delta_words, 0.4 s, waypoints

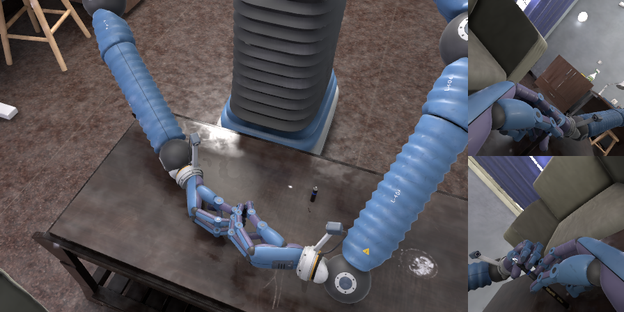R 17 730 435, 92 4 -39, -39 0 -92, 7, tips 14 30 145, 24 53 143, 6 52 142, -9 36 57. L 24 689 426, -45 6 89, 89 -2 45, 7, tips 15 -27 145, 23 -47 143, 7 -49 143, -9 -36 58. Camera 807, 0 77 64, 100 0 0

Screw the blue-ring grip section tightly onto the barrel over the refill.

R right 1 close 7t500511499i499493498m500495498r500500500 L left 3 up 1 away 3 tipnear 3 tipright 4 close 7t501492500i499504498m500505497r500500500
